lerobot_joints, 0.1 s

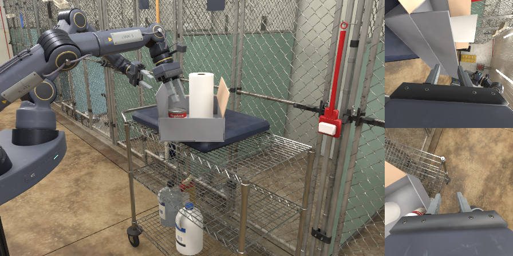R joints -36 69 18 31 -54 86 -114, 619 125 1130, 39 -15 -91, -35 -94 1, 40. L joints 53 22 -12 90 67 80 -44, 433 506 1110, 80 -50 -34, 23 -27 94, 44. Torso joints 573. Camera 758 -886 1371, -9 94 -33, 100 9 0
{"right_j1.pos": -36.4, "right_j2.pos": 69.1, "right_j3.pos": 18.4, "right_j4.pos": 30.8, "right_j5.pos": -54.2, "right_j6.pos": 86.1, "right_j7.pos": -113.9, "right_grip.pos": 36, "left_j1.pos": 53.0, "left_j2.pos": 22.0, "left_j3.pos": -12.4, "left_j4.pos": 89.6, "left_j5.pos": 67.1, "left_j6.pos": 80.2, "left_j7.pos": -44.2, "left_grip.pos": 40, "t1.pos": 573.0}

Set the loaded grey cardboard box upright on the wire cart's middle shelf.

{"right_j1.pos": -37.8, "right_j2.pos": 70.9, "right_j3.pos": 18.1, "right_j4.pos": 30.7, "right_j5.pos": -55.8, "right_j6.pos": 81.7, "right_j7.pos": -116.9, "right_grip.pos": 36, "left_j1.pos": 58.4, "left_j2.pos": 30.7, "left_j3.pos": -11.5, "left_j4.pos": 82.0, "left_j5.pos": 74.3, "left_j6.pos": 85.1, "left_j7.pos": -42.8, "left_grip.pos": 40, "t1.pos": 572.9}
